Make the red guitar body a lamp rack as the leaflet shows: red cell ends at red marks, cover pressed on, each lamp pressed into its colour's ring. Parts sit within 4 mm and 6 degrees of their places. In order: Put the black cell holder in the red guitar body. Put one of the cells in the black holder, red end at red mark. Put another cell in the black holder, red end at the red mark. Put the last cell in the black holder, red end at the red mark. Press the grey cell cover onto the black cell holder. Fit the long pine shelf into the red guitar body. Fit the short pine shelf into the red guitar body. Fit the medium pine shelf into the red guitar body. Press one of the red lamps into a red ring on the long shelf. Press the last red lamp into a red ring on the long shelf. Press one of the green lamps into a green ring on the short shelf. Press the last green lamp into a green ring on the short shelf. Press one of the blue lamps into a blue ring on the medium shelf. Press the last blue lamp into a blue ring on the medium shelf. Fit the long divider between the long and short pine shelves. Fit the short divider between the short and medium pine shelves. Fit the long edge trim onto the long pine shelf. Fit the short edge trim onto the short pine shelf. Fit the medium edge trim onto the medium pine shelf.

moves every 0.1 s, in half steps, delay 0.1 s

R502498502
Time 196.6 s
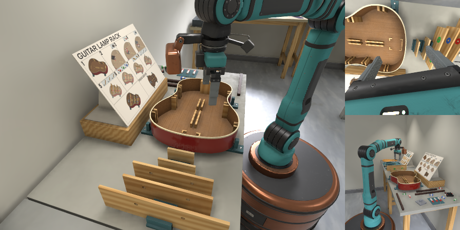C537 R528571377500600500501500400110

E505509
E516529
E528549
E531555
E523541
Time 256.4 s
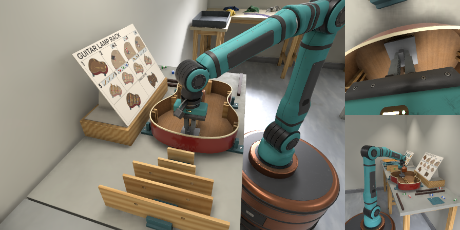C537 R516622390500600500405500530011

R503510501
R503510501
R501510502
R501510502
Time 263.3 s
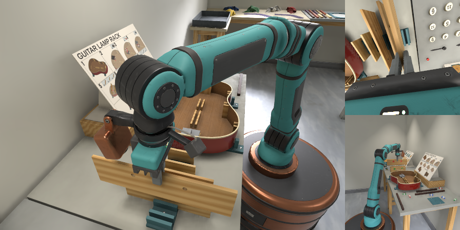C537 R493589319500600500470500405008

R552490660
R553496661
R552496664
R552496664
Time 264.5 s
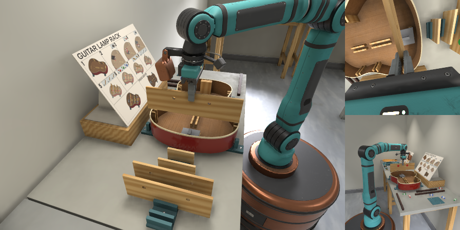C537 R518587397500600499470499405008

R508540527
R502532508
hold
R503502501
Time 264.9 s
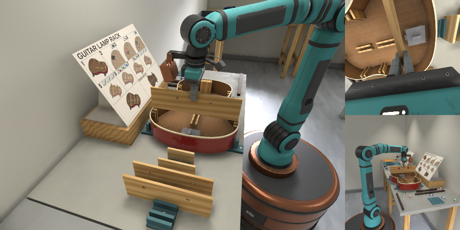C537 R520594404500600500470500405008

R503496501
hold
hold
R502502499
R502506499
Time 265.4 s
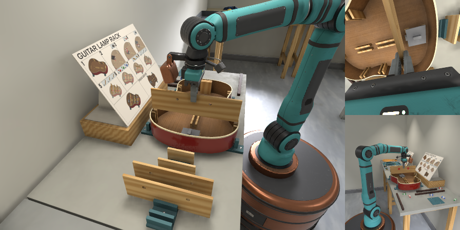C537 R520594404500600500470500405008

R502510499
R503512501
R503512501
R503512501
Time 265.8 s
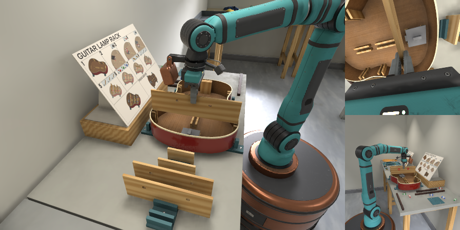C537 R520596404500600500470500405008

R503512501
R503510501
R501506502
hold
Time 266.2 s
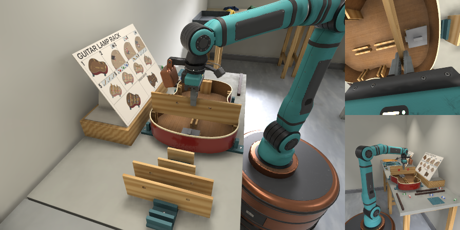C537 R520598404500600500470500405008

hold
R503498501
hold
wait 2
R503518501
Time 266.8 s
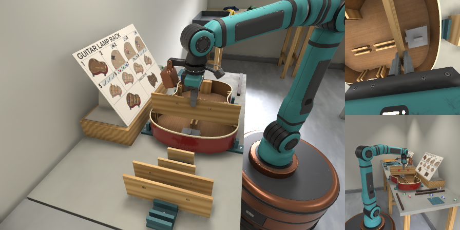C537 R520599404500600500470500405008

R503540501
R503562501
R503568501
R503558501
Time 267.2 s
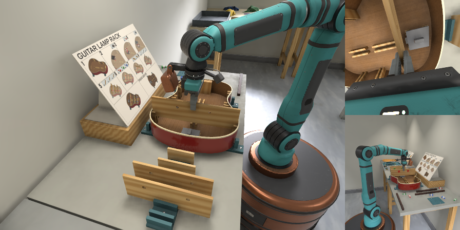C537 R520606404500600500470500405008

R503544501
R503524501
hold
hold
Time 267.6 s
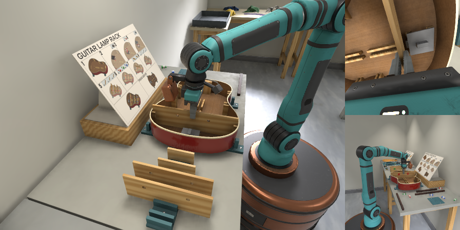C537 R520613404500600500470500405008

hold
R501498502500500500512
hold
hold
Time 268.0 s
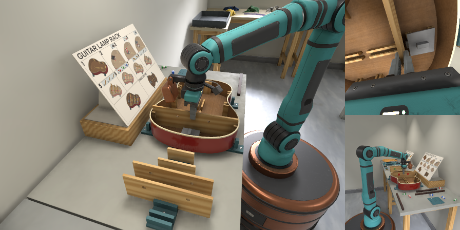C537 R520614404500600500470500405018

hold
R503494501
R503472501
R502446499
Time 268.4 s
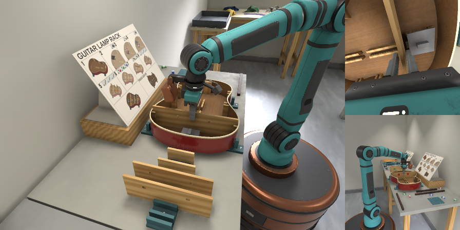C537 R520614404500600500470500405020

R501412497
R498396488500500500514
R490408461
R477434428
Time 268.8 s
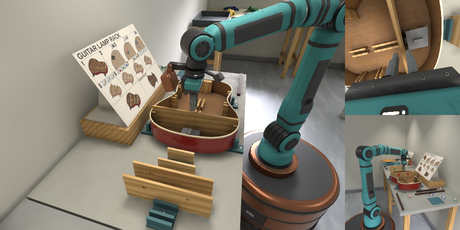C537 R520600403500600500470500405030

R465468389
R457486363
R454494349
R455496342
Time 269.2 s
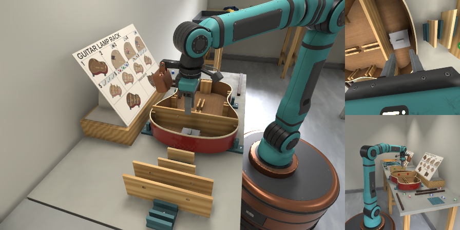C537 R514594385500600500470500405034

R455498342
R455498342
R455498349
R457498356
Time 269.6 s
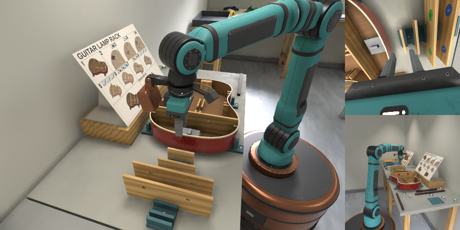C537 R506594359500600501470501405034

R465498381
R474498410
R486496450
R495496478
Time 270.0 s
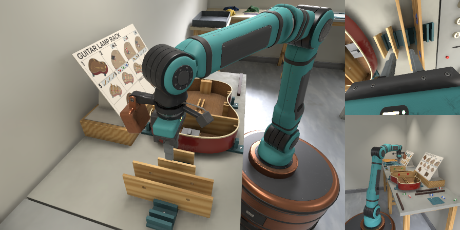C537 R500594339500600500470501405034

hold
hold
R501526502
R500556500501500502500
R500588500
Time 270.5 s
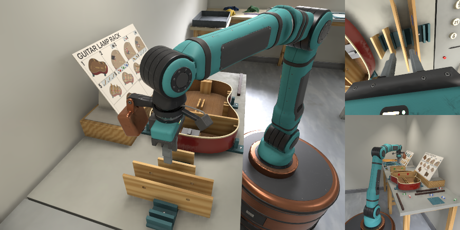C537 R499594337500600500470500405034

R502596499
R503586501
R503566503
R501538504
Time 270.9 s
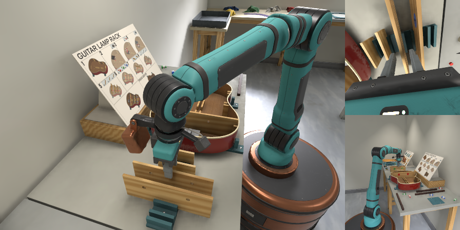C537 R499610337500600500470500405034

hold
R501502502
R503498501500500500466
hold
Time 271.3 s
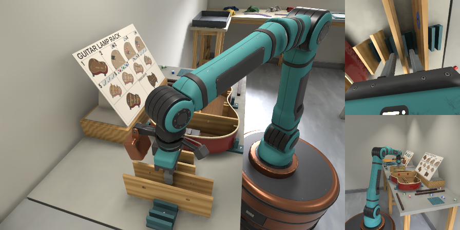C537 R499615337500600500470500405034

hold
hold
hold
hold
R501468502
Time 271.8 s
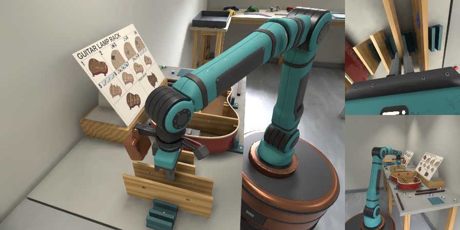C537 R499615337500600501470500405008

R501438502
R501396502
R504372505
R510370526
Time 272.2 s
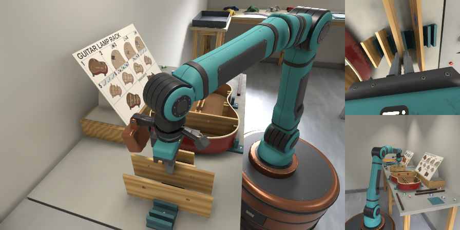C537 R499605337500600500470500405008

R519384555
R533424599
R545458635
R552484660
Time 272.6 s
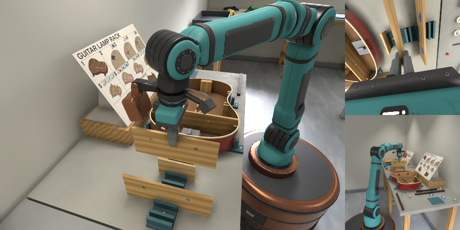C537 R502587347500600500470500405008

R555494669
R554496672
R554498672
R554498672
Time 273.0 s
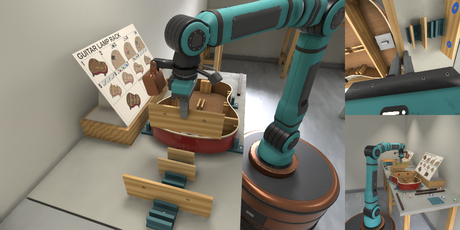C537 R511586375500600500470500405008

R556498671
R556498671
R556498671
R553498670
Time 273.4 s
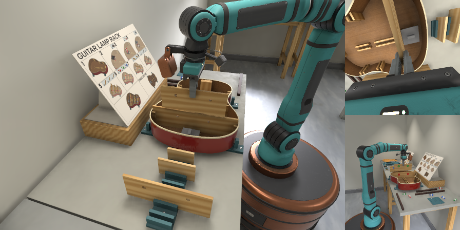C537 R520586403500600499470499405008

R554498663
R546506641
R536518608
R521536567
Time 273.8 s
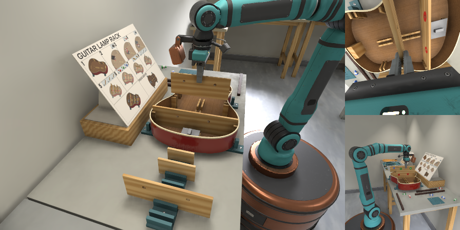C537 R528587429500600499470499405008

R510544532
R503534510
hold
hold
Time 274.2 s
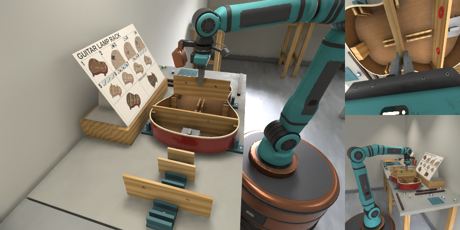C537 R530594435500600500470500405008

R502498499
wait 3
R502500499
R502504499
R502508499
R502510499
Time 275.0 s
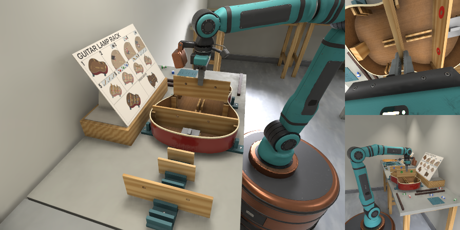C537 R530594435500600500470500405008

R502510499
R502510499
R502510499
R503510501498500501500
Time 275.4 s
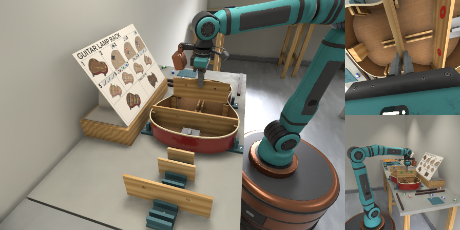C537 R530596435500600500470500405008

R503510501
R503510501
hold
R500504500
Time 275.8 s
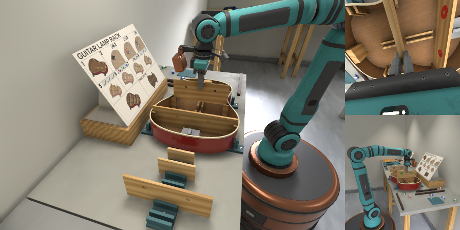C537 R530598435500600499470499405008

hold
hold
hold
hold
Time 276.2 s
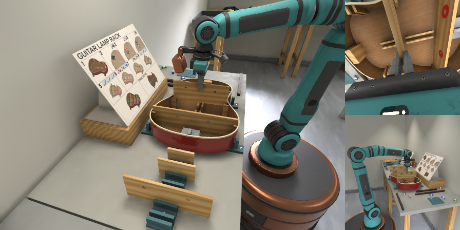C537 R530599435500600499470499405008

hold
hold
R504496499
hold
hold
R502498499
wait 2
R502520499
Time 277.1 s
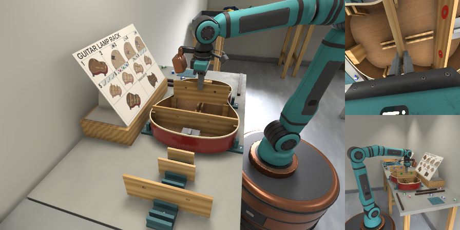C537 R530599435500600499470499405008

R502540499
R502562499
R502566499
R503558501
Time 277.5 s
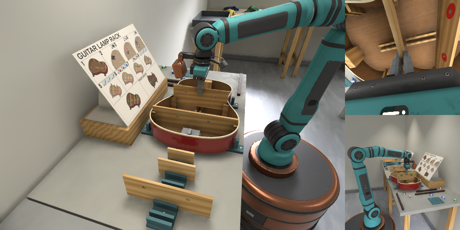C537 R530606435500600500470499405008

R503544501
R503526501
hold
hold
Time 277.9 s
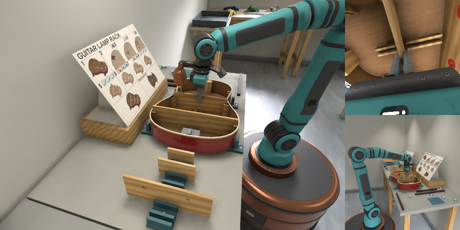C537 R530614435500600499470499405008

hold
R502498499
hold
hold
hold
R503498501500500500513
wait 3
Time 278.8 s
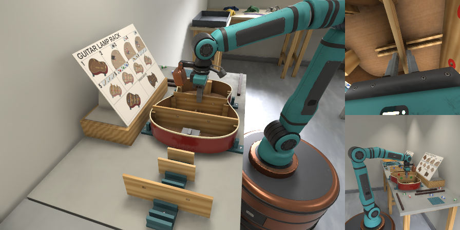C537 R530614435500600500470500405021

R502488499
R502466499
R501436497
R498406494
R495398478500498500514
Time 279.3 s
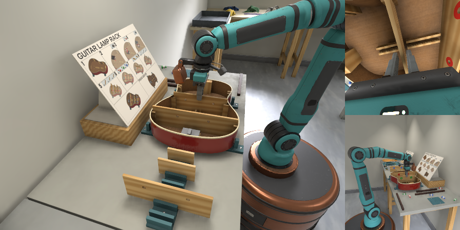C537 R530609435500600500470500405021

R485416446
R474448410
R461476374500500500500
R455490353
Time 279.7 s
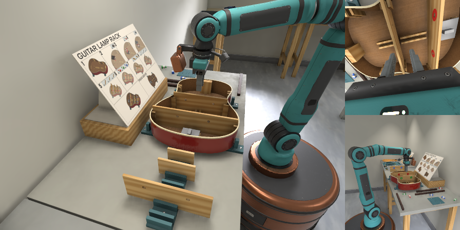C537 R528595428499600500471500404035

R451498341
R452498337
R450498338
R450498338
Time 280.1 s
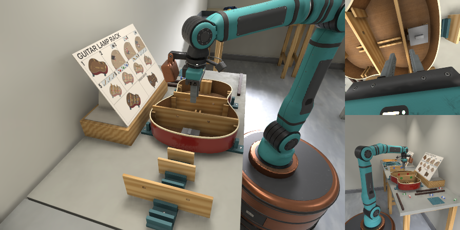C537 R520594403500600501470500404035

R450500338
R452500337
R452500337
R450498338
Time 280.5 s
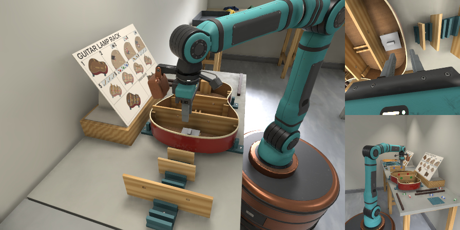C537 R511594376500600501471501404035

R451498339
R451498341
R452498345
R457500359
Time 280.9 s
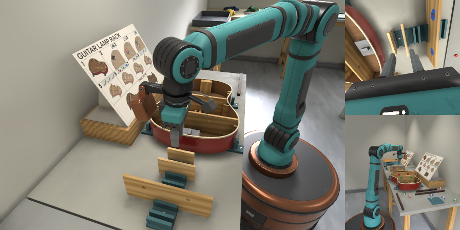C537 R503594348499600501471500404035

R465500385
R477500419
R488496455
hold
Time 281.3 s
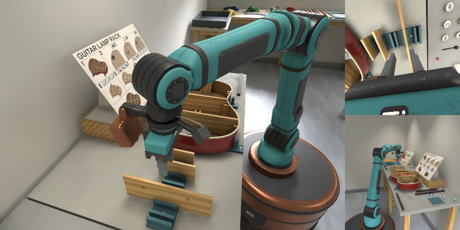C537 R496594327500600501471500404035

hold
hold
hold
hold
hold
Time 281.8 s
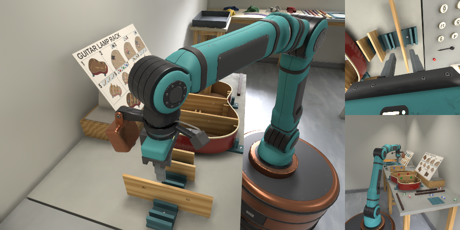C537 R495594325499600500471500404035

R501496504
hold
hold
R501498504
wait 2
R503524503500502500500
R503554503
R503586503
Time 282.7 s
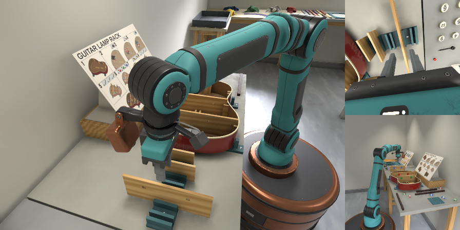C537 R495596325499600500470500405035

R501598504
R501588504
R501568504
R503538503
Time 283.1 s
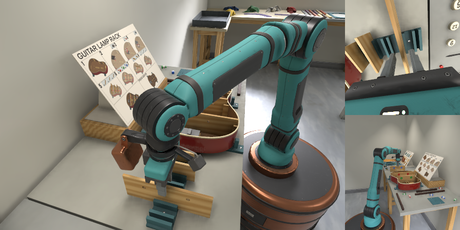C537 R495612325500600500470500405035

hold
hold
R503496501500500500466
hold
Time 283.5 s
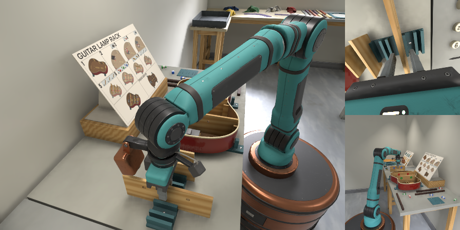C537 R495615326500600500470500405035

hold
hold
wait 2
R501470502
R501440502
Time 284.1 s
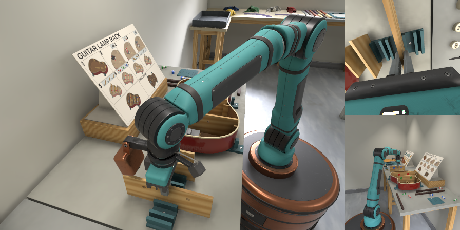C537 R495615325500600500470500405008

R501400502
R504378505
R509372520
R516382545
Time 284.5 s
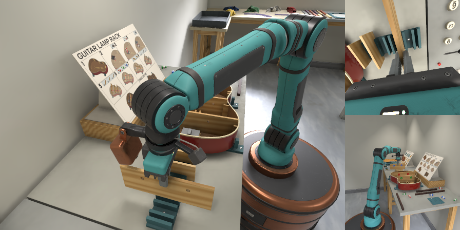C537 R495603326500600500470500405008

R528418588
R539452624
R550482650
R553492661
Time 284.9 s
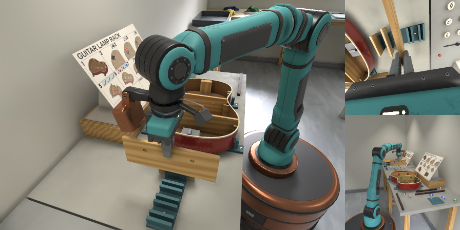C537 R499587337500600500470500405008

R554494663
R552496664
R552496664
R553498666
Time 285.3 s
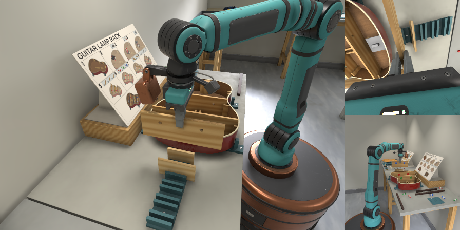C537 R507586364500600499470499405008

R555498665
R555496665
R555496665
R553496666
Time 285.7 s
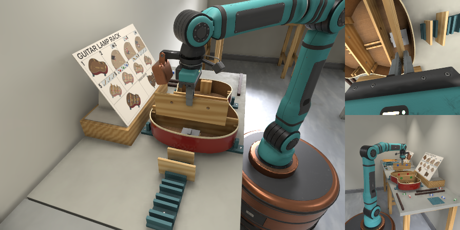C537 R516587391500600499470499405008

R553498666
R553498666
R553496666
R552496664
